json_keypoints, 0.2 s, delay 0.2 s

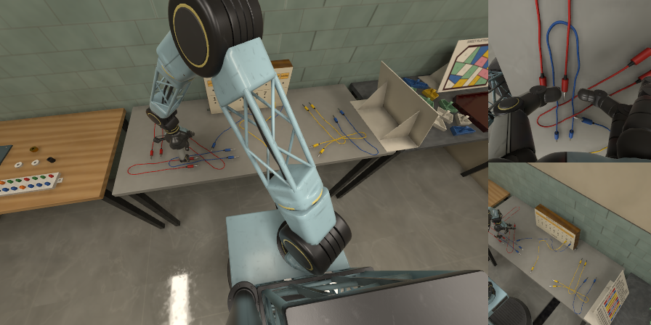R 558 407 43, -1 -7 -100, 100 1 -1, 27, tips 0 -26 158, 30 125 157, 0 24 160, -30 122 160. Base. Camera 8 194 781, 52 -8 -85, -14 -99 0
{"arm": {"points": [559.0, 415.8, 162.6, 534.9, 406.6, 43.0, 581.7, 407.1, 42.7], "thumb": [0.0, -26.1, 157.9], "index": [30.3, 124.5, 157.0], "middle": [0.0, 24.1, 160.2], "ring": [-30.3, 121.8, 159.6]}, "base": [0.0, 0.0, 0.000]}

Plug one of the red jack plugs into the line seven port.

{"arm": {"points": [558.1, 416.1, 149.0, 533.9, 407.7, 29.5, 580.4, 406.9, 29.2], "thumb": [0.0, -26.2, 158.2], "index": [30.3, 124.8, 156.8], "middle": [0.0, 24.0, 160.1], "ring": [-30.3, 125.7, 155.7]}}
